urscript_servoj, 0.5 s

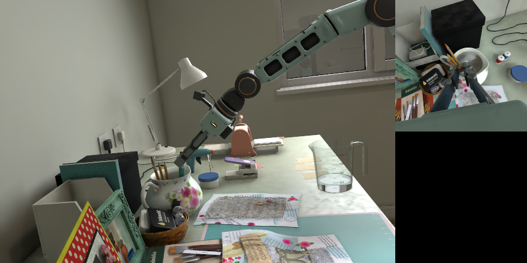R joints -1 38 -5 82 -2 14 2, 801 -51 174, 73 -9 -68, -7 -100 6, 14. Torso joints 218. Camera 583 930 450, 16 -97 -20, -98 -14 -13
servoj([-0.0161, 0.6565, -0.0931, 1.4290, -0.0350, 0.2402, 0.0403])
rq_move(230)
set_torso([0.218])

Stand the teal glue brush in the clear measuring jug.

servoj([0.0045, 0.6182, -0.0750, 1.3268, -0.0312, 0.3792, 0.0202])
rq_move(255)
